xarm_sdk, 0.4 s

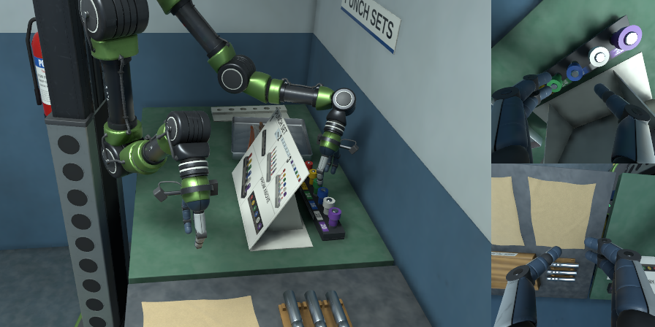R 307 -479 1098, 0 0 -100, -37 93 0, 34, tips 0 -26 146, 12 25 147, -12 25 147. L 632 25 961, -1 1 -100, -41 -91 -1, 65, tips 0 41 146, 12 -40 147, -12 -40 147. Base. Camera 453 -1310 1798, -5 85 -52, 100 8 4
right.set_servo_cartesian([306.7, -478.7, 1097.7, -180.0, -0.2, -158.2])
right.set_gripper_position(229)
right.move_thumb(0.0, -26.0, 145.5)
right.move_index(11.5, 25.0, 146.6)
right.move_middle(-11.5, 25.3, 146.5)
left.set_servo_cartesian([632.4, 24.9, 961.1, -179.7, 0.7, -24.3])
left.set_gripper_position(435)
left.move_thumb(0.0, 41.3, 145.8)
left.move_index(11.5, -40.3, 146.5)
left.move_middle(-11.5, -40.2, 146.9)
base.move(0.0, 0.0, 0.0)

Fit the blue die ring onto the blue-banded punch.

right.set_servo_cartesian([306.9, -478.8, 1097.6, -179.9, -0.2, -158.2])
right.set_gripper_position(231)
right.move_thumb(0.0, -26.2, 145.8)
right.move_index(11.5, 25.3, 146.8)
right.move_middle(-11.5, 25.6, 146.7)
left.set_servo_cartesian([633.0, 41.5, 989.7, -180.2, 0.2, -9.3])
left.set_gripper_position(804)
left.move_thumb(0.0, 72.1, 145.6)
left.move_index(11.5, -69.4, 146.9)
left.move_middle(-11.5, -68.2, 146.8)
base.move(-0.1, 0.1, 0.0)
